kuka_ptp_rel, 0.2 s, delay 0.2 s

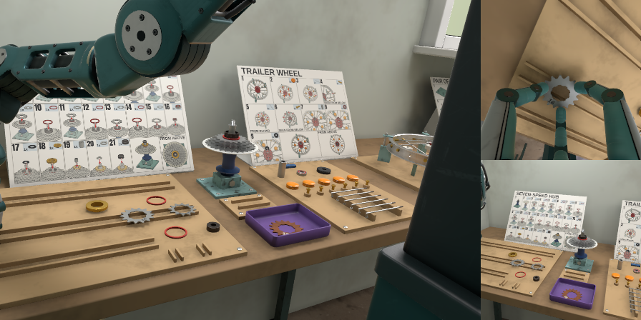R joints -35 36 44 38 -61 111, 475 344 34, 0 0 -100, 1 -100 0, 50, tips 0 -32 152, 29 17 153, -29 17 153. Torso joints 776. Base. Camera -198 317 367, 79 -53 -32, -52 -84 11

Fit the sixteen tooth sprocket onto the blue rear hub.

PTP_REL {A1 0.05, A2 -0.10, A3 0.56, A4 -0.12, A5 -0.40, A6 0.26}
GRIP(34.9)
